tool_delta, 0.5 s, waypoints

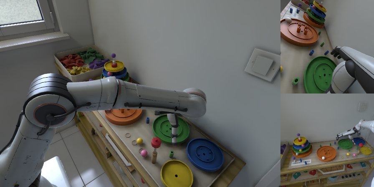R 156 613 547, 1 100 0, -4 0 100, 136, tips 22 -43 159, 30 176 157, 6 177 158, -18 177 153, -42 172 125. Base. Camera 663, 1 61 79, 100 -2 0

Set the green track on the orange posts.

R500500523t500520509i500488506m500493503r500497503l501497503 B500500500
